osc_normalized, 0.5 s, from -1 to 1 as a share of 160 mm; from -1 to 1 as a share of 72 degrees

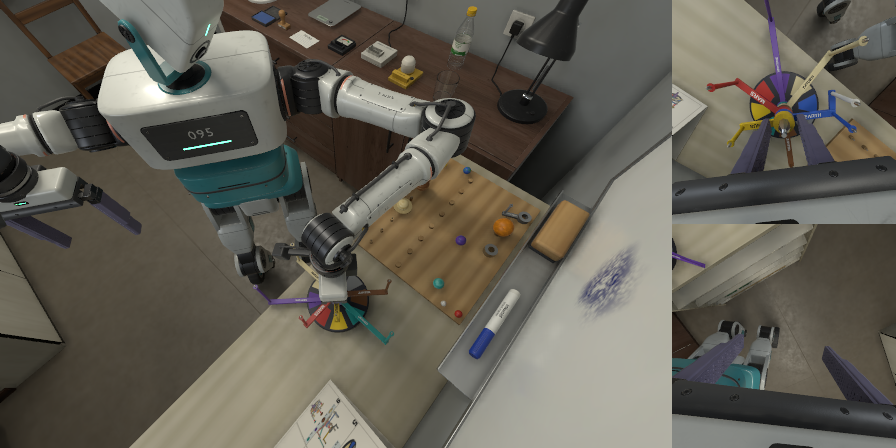R 283 -233 275, 0 0 -100, 0 -100 0, 128. L 443 206 122, 0 0 -100, -99 15 0, 43. Base. Camera 636 200 785, -47 5 -88, 19 98 -5

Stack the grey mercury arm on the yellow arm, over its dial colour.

[0.000, 0.000, 0.000, 0.000, 0.000, 0.000, -1.00, -0.141, 0.240, 0.143, 0.010, 0.000, -0.017, 0.33, 0.000, 0.000, 0.000]
